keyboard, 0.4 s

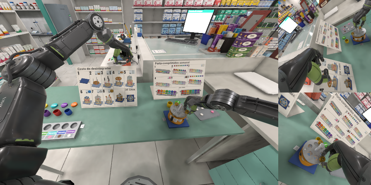R 284 437 342, 0 100 0, -7 0 100, 7, tips 9 30 124, 21 60 126, 7 45 69, -10 41 63, -22 40 56. L -88 230 522, 0 100 0, -87 0 -49, 16, tips 17 -25 107, 17 -69 108, 7 -44 74, -10 -41 66, -21 -39 60. Base. Camera 551, 0 65 76, 100 0 0

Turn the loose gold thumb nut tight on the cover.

R> z2 thumb -1 -12 2 index -4 12 3
